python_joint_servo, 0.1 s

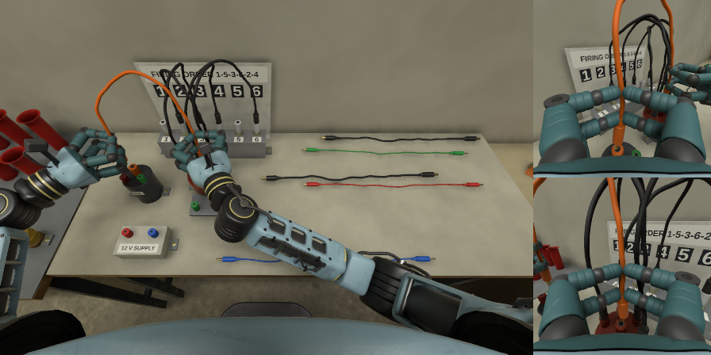R joints 21 3 -66 103 -50 -45 154, 476 164 189, 87 49 0, 49 -87 -1, 0, tips 19 -7 110, 19 9 110, -19 9 110, -19 -8 110. L joints -25 30 30 116 118 -51 17, 460 313 199, 76 -65 0, -65 -76 0, 0, tips 19 8 109, 19 -9 110, -19 -6 108, -19 6 108. Torso joints 735. Base. Head 0 57. Camera 121 2 572, 55 0 -84, 0 -100 0
right.servo_j([0.361, 0.049, -1.151, 1.799, -0.870, -0.783, 2.692])
right.gripper.move(0.000)
right.move_thumb(0.019, -0.007, 0.110)
right.move_index(0.019, 0.009, 0.110)
right.move_middle(-0.019, 0.009, 0.110)
right.move_ring(-0.019, -0.008, 0.110)
left.servo_j([-0.428, 0.532, 0.518, 2.022, 2.052, -0.894, 0.290])
left.gripper.move(0.000)
left.move_thumb(0.019, 0.008, 0.109)
left.move_index(0.019, -0.009, 0.110)
left.move_middle(-0.019, -0.006, 0.108)
left.move_ring(-0.019, 0.006, 0.108)
torso.move(0.735)
base.move(0.000, 0.000, 0.000)
head.move(0.002, 0.993)

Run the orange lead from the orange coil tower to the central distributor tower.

right.servo_j([0.356, 0.036, -1.152, 1.771, -0.894, -0.767, 2.711])
right.move_thumb(0.019, 0.004, 0.102)
right.move_index(0.019, -0.006, 0.097)
right.move_middle(-0.019, -0.007, 0.097)
right.move_ring(-0.019, 0.007, 0.097)
left.servo_j([-0.416, 0.525, 0.494, 2.008, 2.044, -0.888, 0.274])
left.move_thumb(0.019, -0.002, 0.102)
left.move_index(0.019, 0.005, 0.098)
left.move_middle(-0.019, 0.006, 0.098)
left.move_ring(-0.019, -0.005, 0.099)
head.move(-0.001, 0.993)
